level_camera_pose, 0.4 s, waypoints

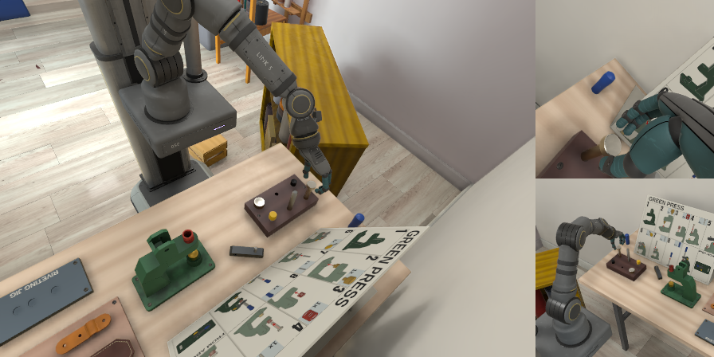R 189 562 421, 0 100 0, 62 0 -79, 38, tips 13 14 105, 20 65 106, 6 65 105. Base. Camera 672, 10 80 60, 99 -12 0
R547641355500600500562500421038t500500500i500500500m500500500 B500500500

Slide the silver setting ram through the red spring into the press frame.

R547643355500600500562500421038
